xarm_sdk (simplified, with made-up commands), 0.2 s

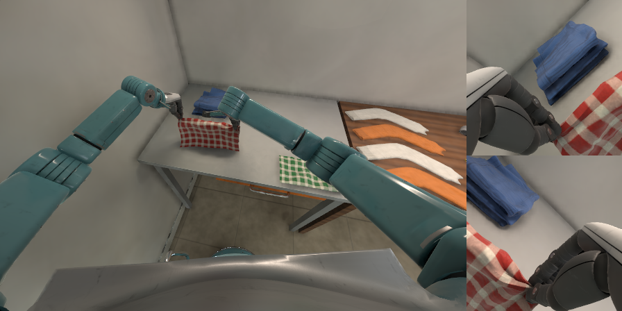R 596 -38 954, 7 -2 -100, 97 -25 7, 0, tips 16 38 125, 21 52 126, 7 53 126. L 662 200 953, 7 -2 -100, -97 25 -7, 0, tips 13 -47 122, 21 -47 124, 4 -48 124. Base. Head -3 54. Camera 126 -3 1396, 58 -3 -81, -5 -100 0
right.set_servo_cartesian([595.6, -38.4, 953.7, 175.7, 0.0, 75.4])
right.set_gripper_position(0)
right.move_thumb(15.5, 37.9, 125.4)
right.move_index(21.3, 51.6, 125.9)
right.move_middle(7.4, 53.3, 126.1)
left.set_servo_cartesian([662.0, 199.7, 952.8, -175.7, 0.0, -104.4])
left.set_gripper_position(0)
left.move_thumb(13.2, -46.5, 122.3)
left.move_index(21.1, -46.8, 124.3)
left.move_middle(4.4, -48.4, 124.3)
base.move(0.0, 0.0, 0.0)
head.move(-2.9, 54.4)

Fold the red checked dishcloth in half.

right.set_servo_cartesian([597.1, -56.7, 972.7, 174.2, 0.2, 74.9])
right.move_thumb(20.0, 79.8, 102.5)
right.move_index(18.3, 24.2, 111.0)
right.move_middle(4.9, 38.4, 118.0)
left.set_servo_cartesian([662.6, 182.5, 972.8, -173.7, -0.1, -104.9])
left.set_gripper_position(1)
left.move_thumb(20.5, -77.6, 103.5)
left.move_index(18.2, -25.1, 111.6)
left.move_middle(5.1, -36.7, 117.3)
